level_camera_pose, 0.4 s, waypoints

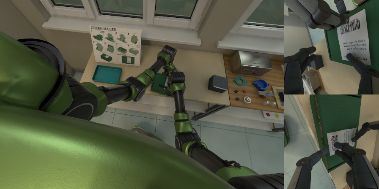R 206 805 382, 15 88 45, 28 -47 84, 14, tips 0 -17 146, 12 15 147, -12 15 147. L 259 783 461, 57 68 -45, -51 73 45, 78, tips 0 48 146, 12 -48 147, -12 -48 147. Base. Camera 910, 0 92 39, 100 0 0
R552701346515588545528453584014t500500500i500500500m500500500 L565696365557568455449573545078t500500500i500500500m500500500 B500500500

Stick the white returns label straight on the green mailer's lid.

R551701345515588545528453584014 L565698365558568454450574545110t500531494
